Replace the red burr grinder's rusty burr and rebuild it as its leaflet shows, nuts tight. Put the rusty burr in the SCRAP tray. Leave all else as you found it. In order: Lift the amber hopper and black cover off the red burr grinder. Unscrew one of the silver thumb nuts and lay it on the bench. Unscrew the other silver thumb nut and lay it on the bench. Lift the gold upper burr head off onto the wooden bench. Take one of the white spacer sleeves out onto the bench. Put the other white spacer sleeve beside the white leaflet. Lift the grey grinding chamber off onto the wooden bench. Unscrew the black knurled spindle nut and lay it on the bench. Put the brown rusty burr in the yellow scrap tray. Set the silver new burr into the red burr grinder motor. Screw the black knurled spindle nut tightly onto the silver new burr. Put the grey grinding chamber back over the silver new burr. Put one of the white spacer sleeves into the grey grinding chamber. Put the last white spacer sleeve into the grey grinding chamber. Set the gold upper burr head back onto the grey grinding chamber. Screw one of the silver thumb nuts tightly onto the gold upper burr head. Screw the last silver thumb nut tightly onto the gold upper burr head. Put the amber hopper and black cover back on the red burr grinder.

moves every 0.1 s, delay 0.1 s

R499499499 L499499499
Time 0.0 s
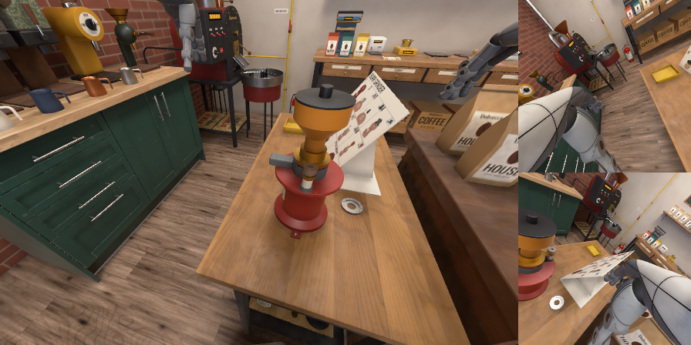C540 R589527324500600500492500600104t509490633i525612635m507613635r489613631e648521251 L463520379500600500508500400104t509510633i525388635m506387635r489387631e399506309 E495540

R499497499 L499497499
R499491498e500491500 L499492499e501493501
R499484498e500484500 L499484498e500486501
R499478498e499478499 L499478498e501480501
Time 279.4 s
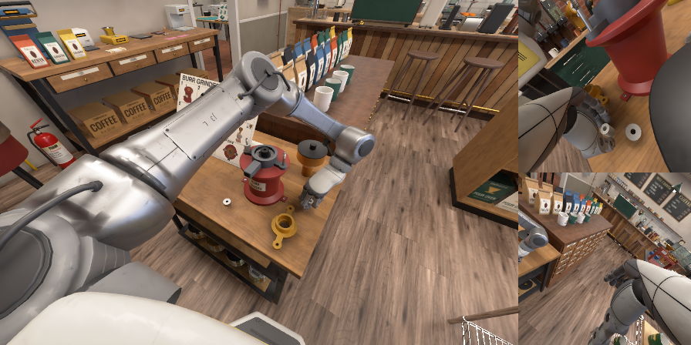C545 R624525268500600500542500591104t509490633i525612635m507613635r489613631e640519176 L544630344500600500581500558020t516468634i525431635m507432635r489457571e495537347 E525545

Lt501497500i500505500m500505500
Lt500498499i500502499m500503499
Lt501492497i499505498m499506497r500500498
Lt501484494i499507497m499507496r500500497
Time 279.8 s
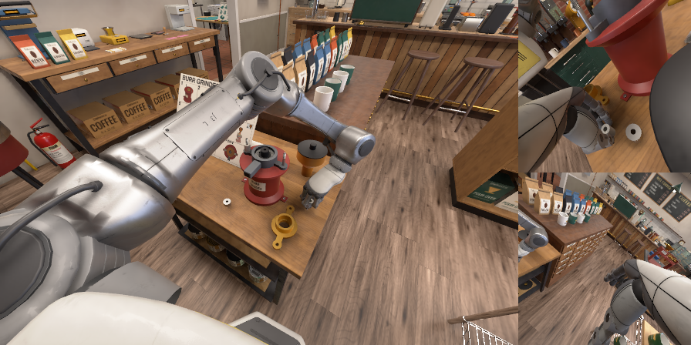C545 R624525268500600500542500591104t509490633i525612635m507613635r489613631e640519176 L544630344500600500581500558014t516466635i526435636m507435636r489457571e495537347 E525545

L499495500t502483494r500500497
L499488500t501484495i499508498m500508497r500500497
L499476499500498500500t501485496r500500497
L499462499500496500500t501485495r500500497
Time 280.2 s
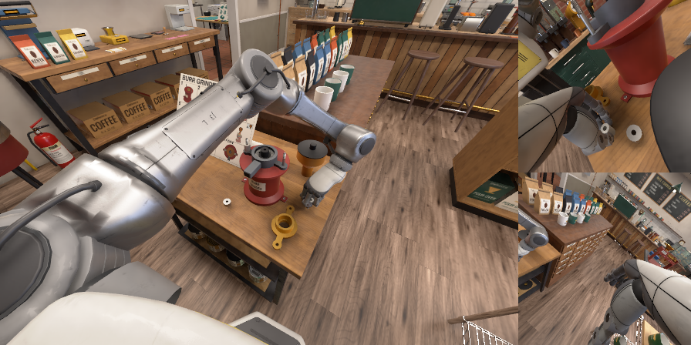C545 R624525268500600500542500591104t509490633i525612635m507613635r489613631e640519176 L544627344500600500581500559011t516463633i526436635m506436635r489456567e494534347 E525545

L499450500500494500500t501485495i498508497r500500497
L498444500499493500500t501485495r500499497
L498442500499493500500t501485495r500499497
L496442500499492501500t501485495e490470495
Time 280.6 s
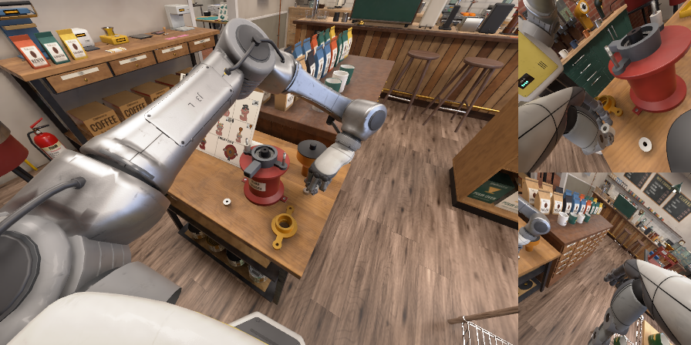C545 R624525268500600500542500591104t509490633i525612635m507613635r489613631e640519176 L544604344500600500575500566010t516463634i526436635m507437635r489456563e488520347 E525545

L492443502499492501500t501485495r500499498e488470495
L488444504499491501500t501485495
L480450506499491501500t501485495r500498499
L470461509499492501500t501485495
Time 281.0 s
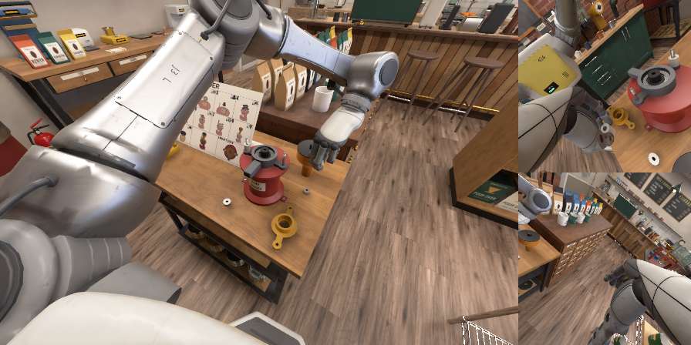C545 R624525268500600500542500591104t509490633i525612635m507613635r489613631e640519176 L540580346500600499566501575010t516463634i526436635m507437635r489455561e479507346 E525545

L461476512499492501500t501485495
L456490515499493501500t500485495
L460501514499494501500t500486495e468498504
L472505509499496501500t500486495
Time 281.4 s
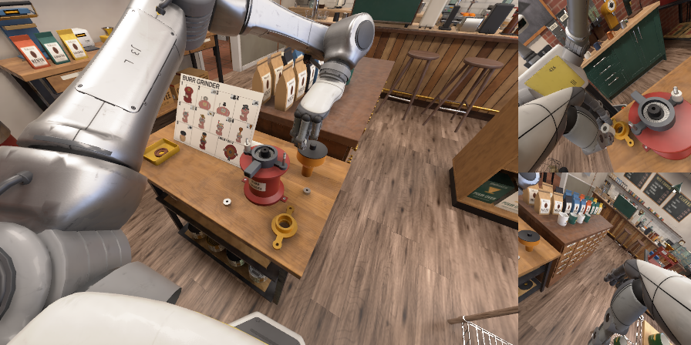C545 R625525268500600500542500591104t509490633i525612635m507613635r489613631e640519176 L526571350499600498558502581010t516463634i526436635m507437635r489453560e466503347 E525545

L486507504500497500500t500486495
L494511501t500485495
L497510500t500485495
L498505500500500501500t500486495i498508497
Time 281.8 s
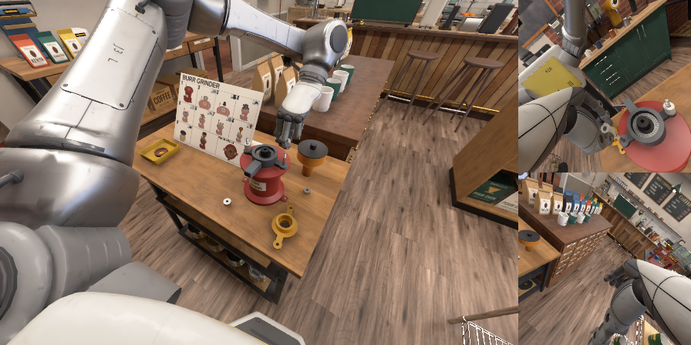C545 R625524268500600500542500591104t509490633i525612635m507613635r489613631e640519176 L519575353499600498554502584010t516463633i526436635m507437635r489453560e459504348 E525545

Lt500486495
L499499499t500486495
Lt500485495
Lt500485495
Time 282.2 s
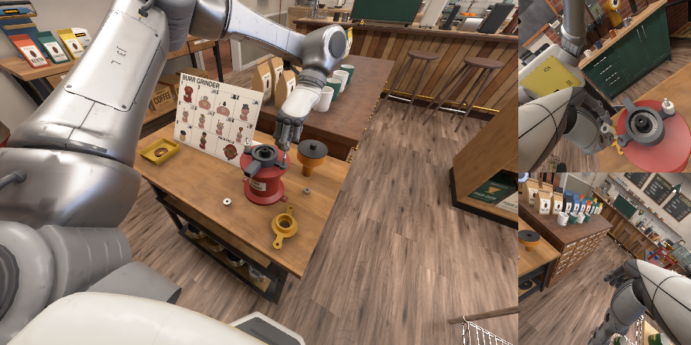C545 R625524268500600500542500591104t509490633i525612635m507613635r489613631e640519176 L518576353498600498554503584010t516463633i526436635m507437635r489453560e460504349 E525545

L499500499t500485495
L499503499t500485495
L499507499t500486495
L499509499t500486495
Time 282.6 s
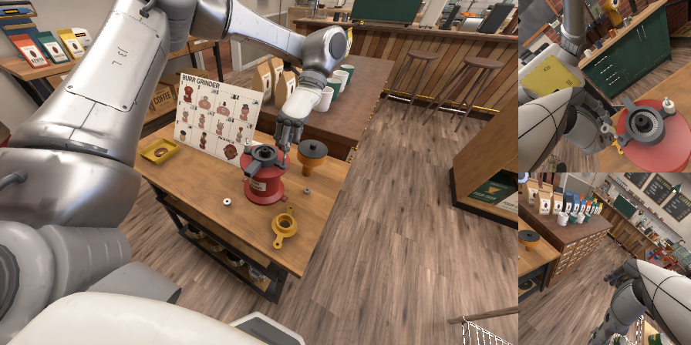C545 R625524268500600500542500591104t509490633i525612635m507613635r489613631e640519176 L519577353498600498554503584010t516463633i526436635m507437635r489453560e460505349 E525545

L498509499t500486495
L498508499500500499500t500486495
L498507499t500486496
L498505499t500486496
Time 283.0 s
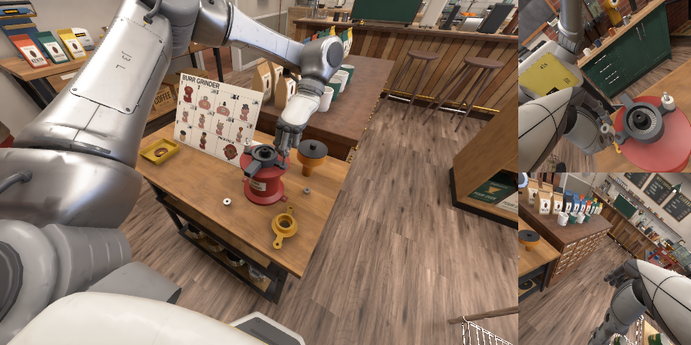C545 R625524268500600500542500591104t509490633i525612635m507613635r489613631e640519176 L519581353499600498554503584010t516463633i526436635m507437635r489453560e460507350 E525545

L498503499t500486496
L498502499t500485495
L499501498t500485495
L500500499t499485495
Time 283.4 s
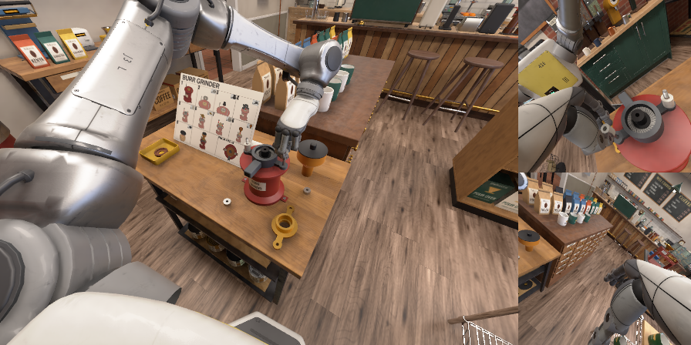C545 R625524268500600500542500591104t509490633i525612635m507613635r489613631e640519176 L518583353499600498554503584011t516463634i526436635m507437635r489453560e460508350 E525545

Lt499485495
L500500500t499485495
Lt499485495
L499501501t499486495
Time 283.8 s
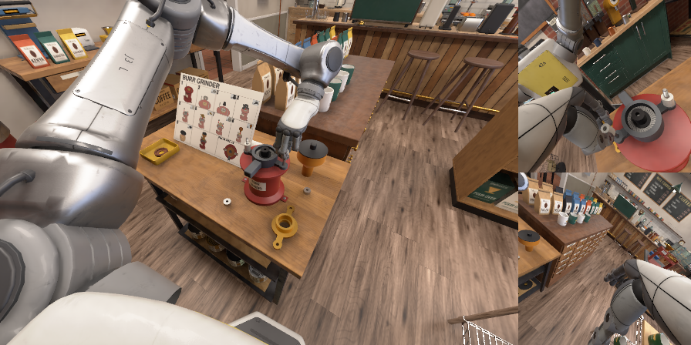C545 R625524268500600500542500591104t509490633i525612635m507613635r489613631e640519176 L519583353499600498554503584010t516463633i526436635m507437635r489453560e460508350 E525545

L498501501t499486495
L498502500t499486495
L498504499t499486495
Lt499486495
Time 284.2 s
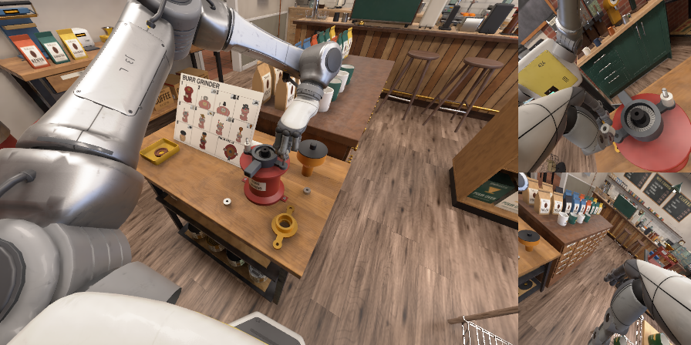C545 R625524268500600500542500591104t509490633i525612635m507613635r489613631e640519176 L519584353499600497554503584010t516463633i526436635m506437635r489453560e460508350 E525545

Lt499486495
Lt499486495
Lt499486496
L499500499t499486496
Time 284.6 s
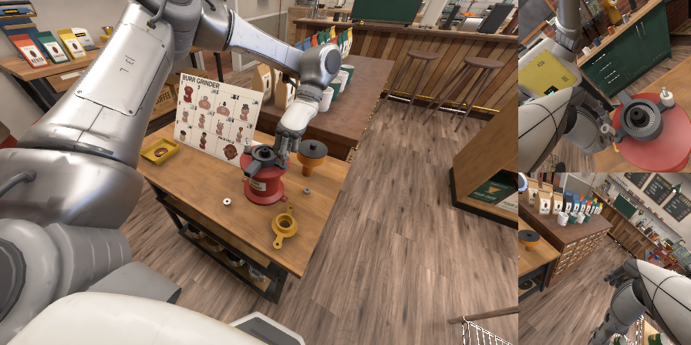C545 R625524268500600500542500591104t509490633i525612635m507613635r489613631e640519176 L519584353499600498554503584010t516463633i526436635m506437635r489453560e460509350 E525545

L499506499t499486496
L499511499t499486495
L499512500t499486495
L498511500t499486495
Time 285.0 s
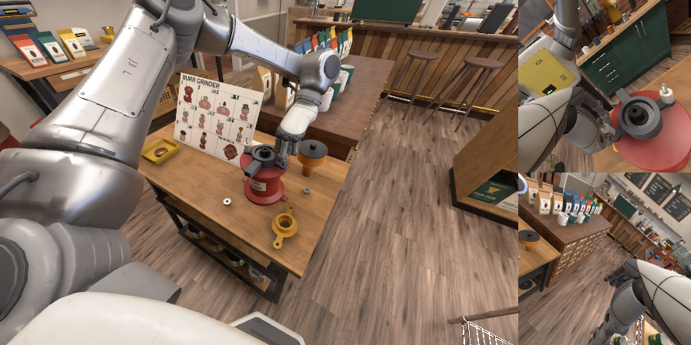C545 R625524268500600500542500591104t509490633i525612635m507613635r489613631e640519176 L519587353499600498554503584010t516463633i526436635m506437635r489453560e461510351 E525545

L498506499t498486495
Lt498486495
Lt498486495
L499500500t498486495
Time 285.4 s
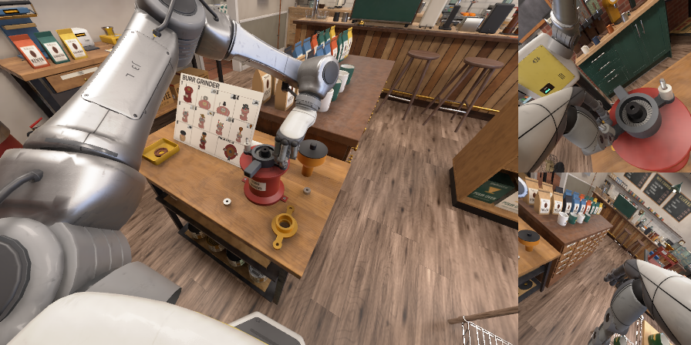C545 R625524268500600500542500591104t509490633i525612635m507613635r489613631e640519176 L519590353499600498554503584010t516463633i526436635m506437635r489453560e461512352 E525545

Lt499489497i498506498m500505497
Lt499496499i499502499m500502499
L499500499500499500500t500501500i500499500m500499500
hold
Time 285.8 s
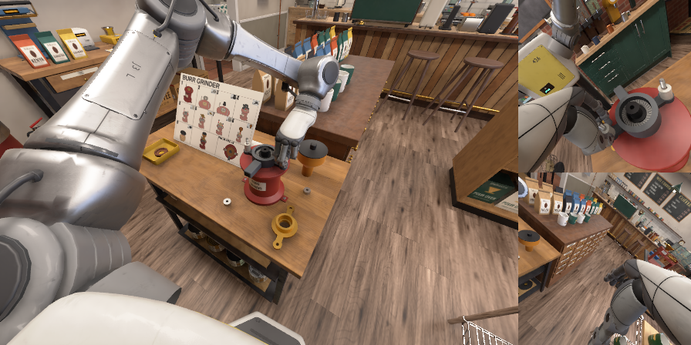C545 R625524268500600500542500591104t509490633i525612635m507613635r489613631e640519176 L519590353499600497554503584013t516464634i526435635m506436635r489453560e461512352 E525545

L498499500t500501500m500499500
Li500499500m500499500
Lt500503500i500497500m500497500
L499499499t499507500i500492500m500491500r500501503
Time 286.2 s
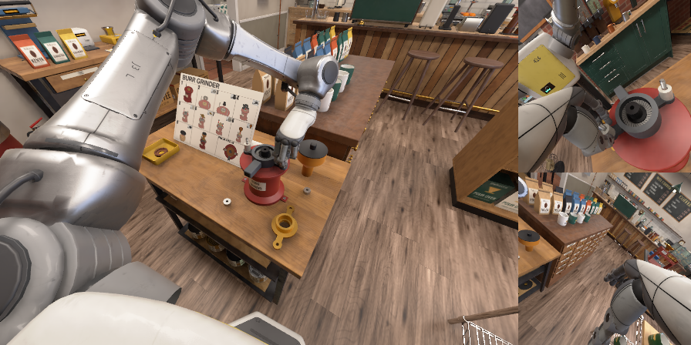C545 R625524268500600500542500591104t509490633i525612635m507613635r489613631e640519176 L519590353499600497554503584015t516466634i526434635m506435635r489453560e461512352 E525545

L499498499t498510500i500490500m500488500r500501506
L499492499t498512500i500489500m500488500r500501506
L499485499t498512500i500489500m500489500r500501506
L498479496500502500500t498511500i500489500m500489500r500502505e502487495
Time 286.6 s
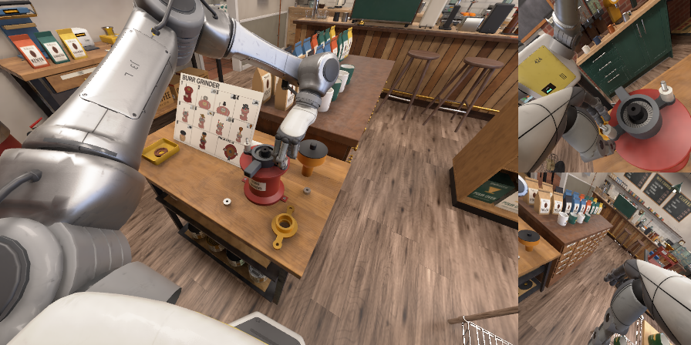C545 R625524268500600500542500591104t509490633i525612635m507613635r489613631e640519176 L519587353499600498554503584044t514480634i526420635m506420635r489455567e460510351 E525545

L498477492500506500500t498511500i500489500m500489500
L499484479500513500500t499508500i500491500m500492500
L500495465500522499500t499504500r500500501
L500505454500532499500
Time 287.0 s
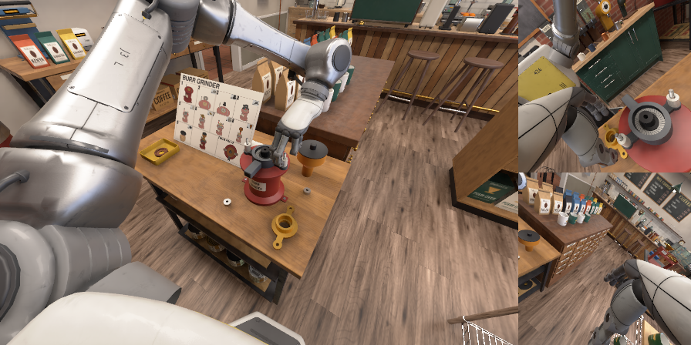C545 R625525268500600500542500591104t509490633i525612635m507613635r489613631e640519176 L519581346499600498565502576065t512490634i526409635m507409635r489456571e461505349 E525545

L500514449500539499500
L500526454500544499500e533499493
L499538463500546500500e538506494
L499548478500542500500e536517498
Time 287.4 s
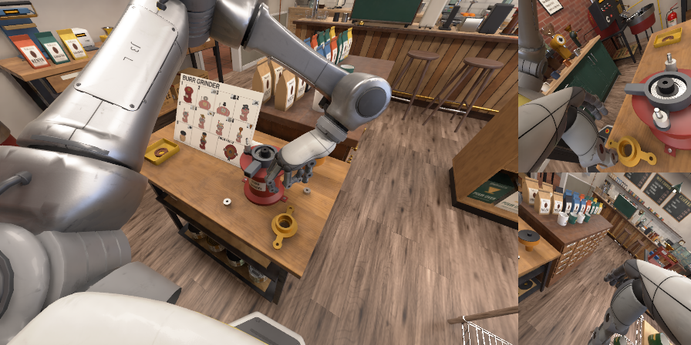C545 R625525268500600500542500591104t509490633i525612635m507613635r489613631e640519176 L519592325499600499599501515066t512491634i526408635m507408635r489456571e474503346 E525545

L499553491500538499500e532524501
L498551497500533499500e527525501
L498545499500527499500e523523500
L498532499501516499500
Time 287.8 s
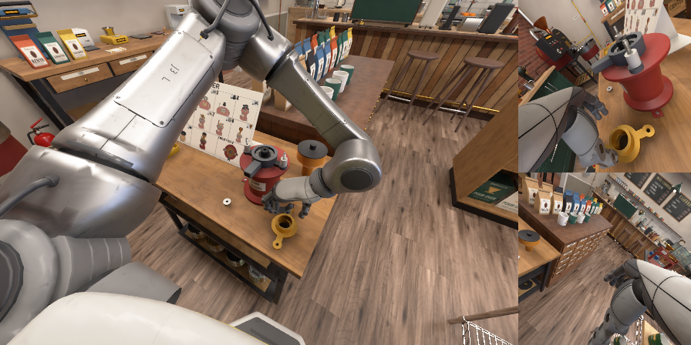C545 R625525268500600500542500591104t509490633i525612635m507613635r489613631e640519176 L519614322500600499594500465066t512490634i526408635m507408635r489456571e486513345 E525545

L498519499501506500500
L499509500
L499502500500500500500
hold
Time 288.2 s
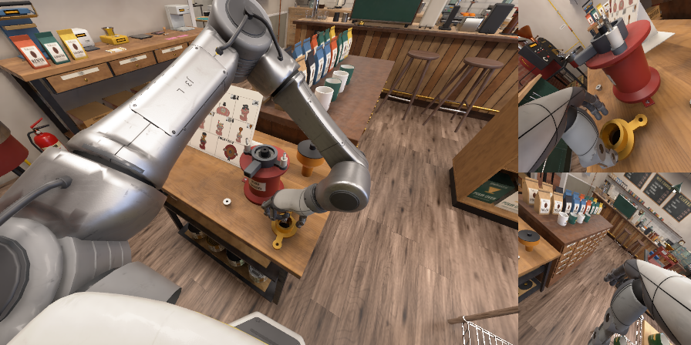C545 R625525268500600500542500591104t509490633i525612635m507613635r489613631e640519176 L519620322500600500591500459066t512490634i526408635m507408635r489456571e489517346 E525545

hold
L499505499
L499511499
L499513499
L499512499
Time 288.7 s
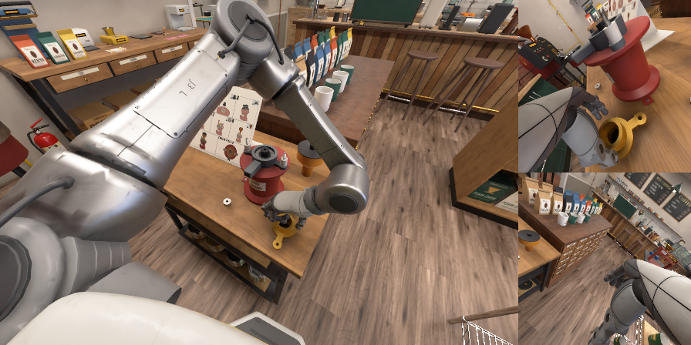C545 R625525268500600500542500591104t509490633i525612635m507613635r489613631e640519176 L519622322500600500591500459066t512490634i526408635m507408635r489456571e490519346 E525545

L499507499500501499500
hold
hold
Lt500497500i500502500m500502500
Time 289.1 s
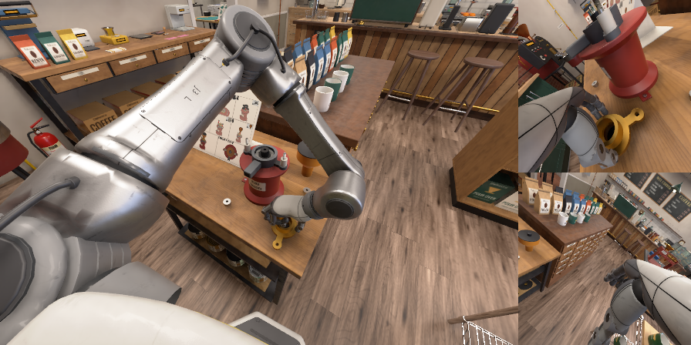C545 R625525268500600500542500591104t509490633i525612635m507613635r489613631e640519176 L519626322500600500591500458066t512490634i526408635m507408635r489456571e491521346 E525545

Lt501494500i500506500m500505500
Lt501494500
Lt501495500i500505500m500505500
Lt501496500i500505500m500505500
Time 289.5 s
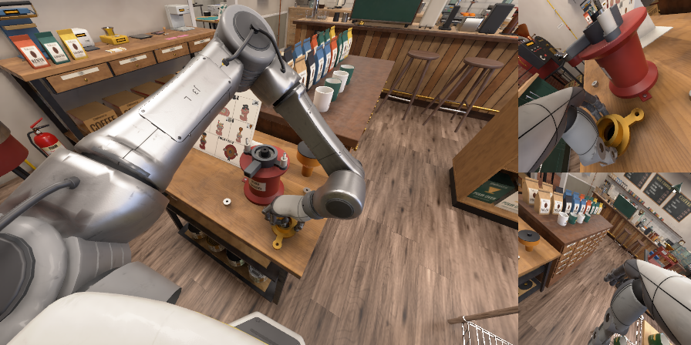C545 R625525268500600500542500591104t509490633i525612635m507613635r489613631e640519176 L519626322500600500591500459057t513486634i526413635m506412635r489456571e491521346 E525545

Lt500501500i500505500m500505500
Li500505500m500505500
Lt500499500i499500500m500501500
Lt501485498i499506499m500506498r500500498
Lt502472495i499512498m500512496r500500497
